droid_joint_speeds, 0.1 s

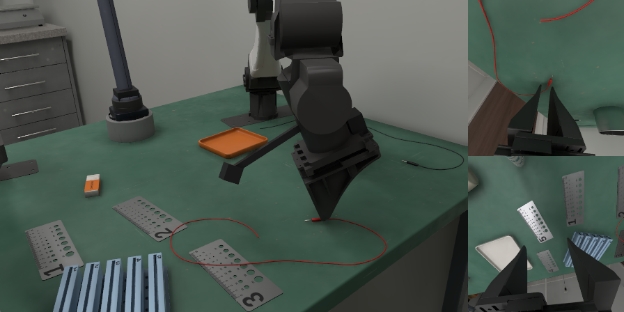R joints 1 22 78 77 89 -2, 399 -292 120, 6 1 -100, -7 100 1, 75. L joints 24 46 61 72 113 91, 495 132 23, 17 35 -92, -92 40 -2, 18. Camera 906 -202 342, -82 40 -41, 46 89 -4

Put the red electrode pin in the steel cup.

[0.00, 0.00, 0.00, 0.00, 0.00, 0.00, 0.00, 0.00, 0.01, 0.12, -0.07, 0.02, 0.04, 0.76]
